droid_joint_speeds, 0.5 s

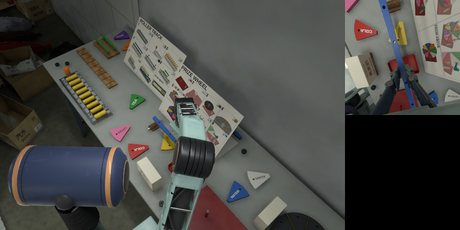R joints -24 27 25 103 -14 53 -35, 385 329 152, 1 0 -100, 100 0 1, 15. Torso joints 374. Base. Camera -43 -126 1223, 37 46 -80, 79 -62 1

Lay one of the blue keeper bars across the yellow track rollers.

[0.00, 0.00, 0.00, 0.00, 0.00, 0.00, 0.00, 1.00, 0.000, -0.006, 0.025, 0.000]
